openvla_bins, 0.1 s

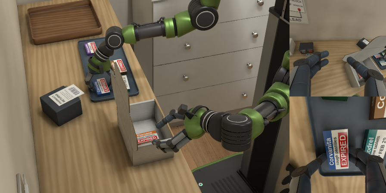R -177 -38 1764, 2 77 64, 95 -21 22, 49, tips 0 -33 145, 12 33 146, -12 32 147. L 43 105 1190, -83 32 46, 7 -76 65, 45, tips 0 32 145, 12 -30 147, -12 -30 147. Base. Camera 1114, -2 -77 -64

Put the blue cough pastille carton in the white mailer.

129 119 120 127 126 127 65 128 129 128 128 127 128 128 127 128 128 128 128 128 128 128 91 128 128 128 128 128 128 128 128 128 128 128 128
